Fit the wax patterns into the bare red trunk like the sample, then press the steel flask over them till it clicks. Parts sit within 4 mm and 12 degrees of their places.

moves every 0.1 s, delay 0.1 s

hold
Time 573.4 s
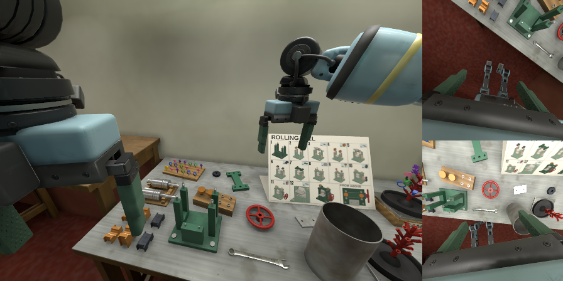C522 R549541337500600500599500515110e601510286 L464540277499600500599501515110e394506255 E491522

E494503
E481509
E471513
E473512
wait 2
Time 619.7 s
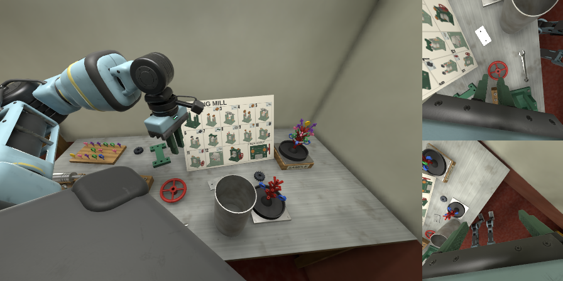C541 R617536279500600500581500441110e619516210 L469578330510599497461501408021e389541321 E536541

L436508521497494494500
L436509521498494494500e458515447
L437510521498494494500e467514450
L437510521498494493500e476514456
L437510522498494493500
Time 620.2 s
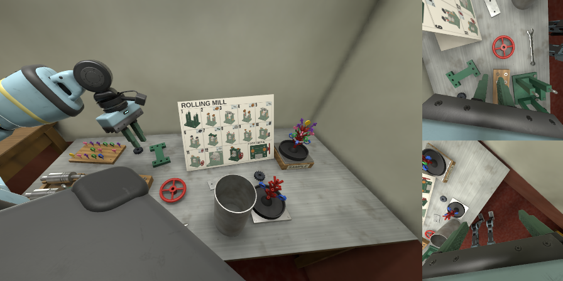C541 R616536279500600501581500441110e619516210 L434582341523597494472500404021e367548293 E536541

L437513521499494494500
L438513521499494494500e491506475
L438512522499494494500e495506484
L437512522499494494500e498504493
L438514522499494494500e500502500
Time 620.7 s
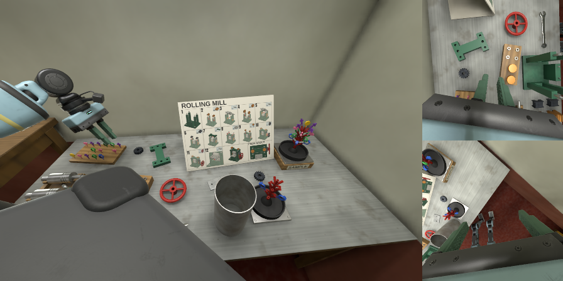C541 R616536279500600500581500441110e619516210 L404588351535594494482500402021e363551282 E536541

L440518522499494494500e502502507
L447527520500494495500
L458540516500496496500
L473545512500497498500
L486543508
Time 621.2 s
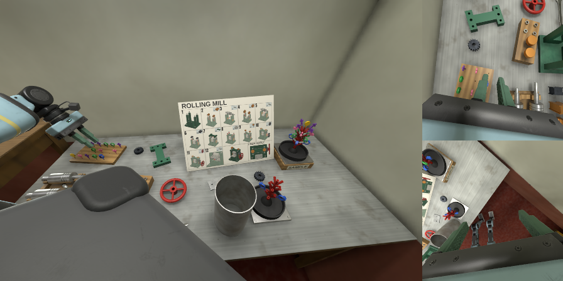C541 R617536279500600500581500441110e619516210 L375606360545589496492500400021e365553287 E536541

L495534504
L499522502
L501512501
hold
hold
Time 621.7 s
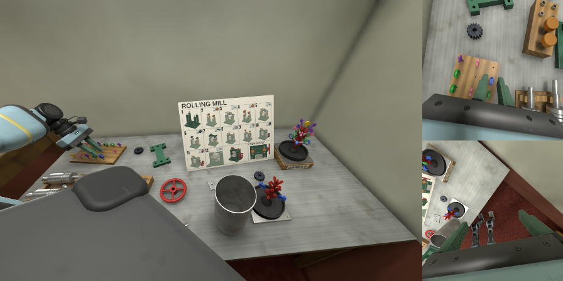C541 R617536279500600500581500441110e619516210 L374617361545589496492500400021e366553289 E536541

hold
hold
L500504500
L500508500
L500511501
L500512501
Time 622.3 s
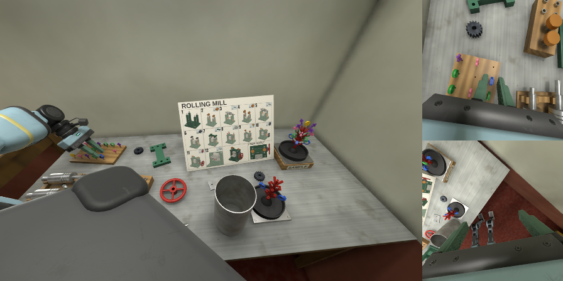C541 R617536279500600500581500441110e619516210 L374619361545589496492500400021e366553290 E536541

L500510500
L500507500
hold
L500501500
hold
L500500500500500500487
hold
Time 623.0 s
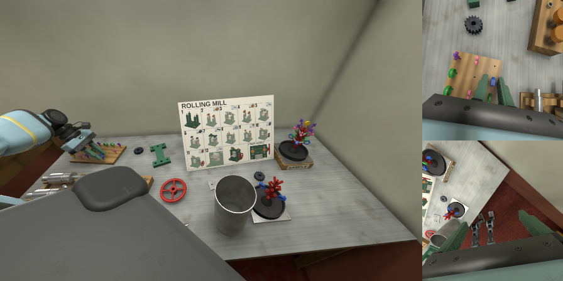C541 R617536279500600500581500441110e619516210 L374623361545589496492500400021e367554291 E536541

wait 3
L500500500500500500497
hold
hold
L500493500
L500485499
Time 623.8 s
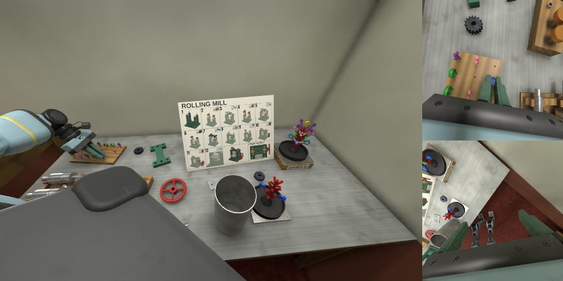C541 R617536279500600500581500441110e619516210 L374622361545589496492500400009e367554291 E536541

L500474499e497500492
L501464499e497500492
L507454498500502501500
L516448496500506502500
L532455491500512504500
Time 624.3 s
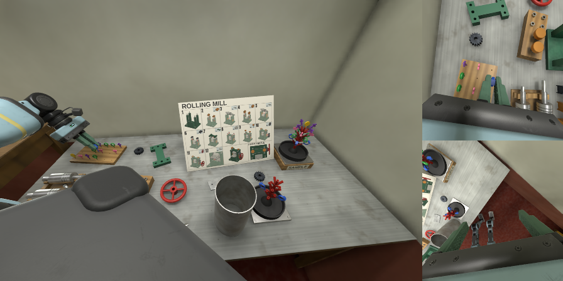C541 R617536279500600500581500441110e619516210 L376604361544590496490500400009e366553287 E536541

L547466487501518506500
L557480485501521507500e501498503
L561490485502523507500e503501508
L563494485503524506500
L564495485503524506500
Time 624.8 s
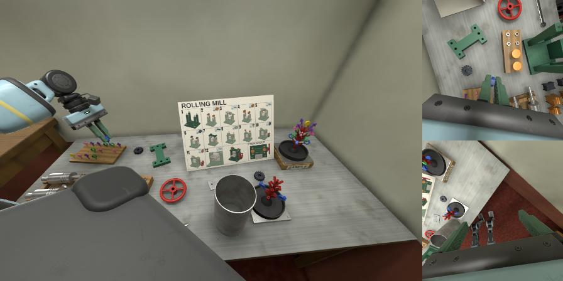C541 R616536279500600500581500441110e619516210 L402590354529595486456500410009e365550287 E536541

L564496485504523506500
L564496486504523505500
L563496487505523505500
L563496487505523505500
L563495486506523504500
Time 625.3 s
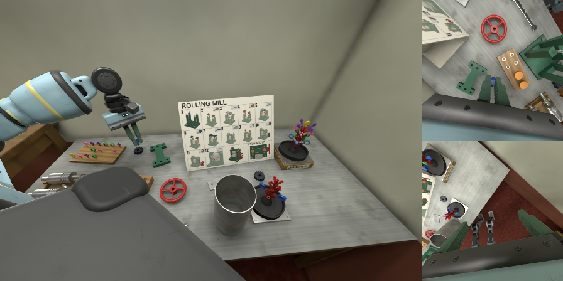C541 R616536279500600500581500441110e619516210 L436588346512598485423500437009e372546301 E536541

L564495487506523503500
L563496487506523503500e541489543
L564496487507523502500e545487540
L564496486508523501500e552485537
L563497484507523501500
